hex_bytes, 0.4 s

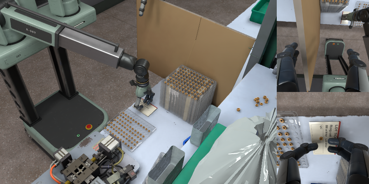R 22 1014 915, 5 100 -4, 63 0 78, 22, tips 0 -20 129, 12 19 131, -12 19 131. L 57 610 1173, 0 100 0, -66 0 -75, 126, tips 0 75 145, 12 -74 147, -12 -74 147. Camera 1034, -1 71 71, 100 1 0

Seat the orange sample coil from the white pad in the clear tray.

81D7F68737EA81B84ED31800800800800800800800800800800800800800800800000800800800800800800800800800
